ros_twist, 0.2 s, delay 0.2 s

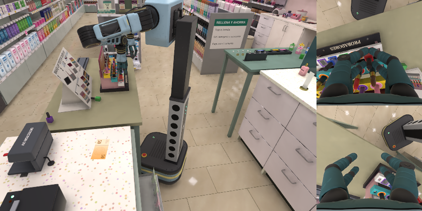R 402 -245 1034, 1 0 -100, -86 51 -1, 52, tips 18 -34 131, 19 34 131, -19 34 131, -19 -34 131. L 300 87 1034, 0 0 -100, -25 97 0, 0, tips 18 6 131, 19 -7 131, -19 -13 131, -19 13 131. Base. Camera -334 1146 1610, 26 -77 -58, -94 -34 3

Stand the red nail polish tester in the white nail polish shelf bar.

right_twist: {linear: {x: 0.000, y: 0.000, z: 0.000}, angular: {x: 0.00, y: 0.00, z: 0.00}}
right_gripper: {position: 0.052}
right_thumb: {thumb_x: 0.000, thumb_y: 0.000, thumb_z: 0.000}
right_index: {index_x: 0.000, index_y: 0.000, index_z: 0.000}
right_middle: {middle_x: 0.000, middle_y: 0.000, middle_z: 0.000}
right_ring: {ring_x: 0.000, ring_y: 0.000, ring_z: 0.000}
left_twist: {linear: {x: 0.004, y: 0.001, z: -0.058}, angular: {x: 0.00, y: 0.01, z: -0.03}}
left_gripper: {position: 0.000}
left_thumb: {thumb_x: 0.000, thumb_y: 0.000, thumb_z: 0.000}
left_index: {index_x: 0.000, index_y: 0.000, index_z: 0.000}
left_middle: {middle_x: 0.000, middle_y: 0.000, middle_z: 0.000}
left_ring: {ring_x: 0.000, ring_y: 0.000, ring_z: 0.000}
cmd_vel: {linear: {x: 0.000, y: 0.000}, angular: {z: 0.00}}
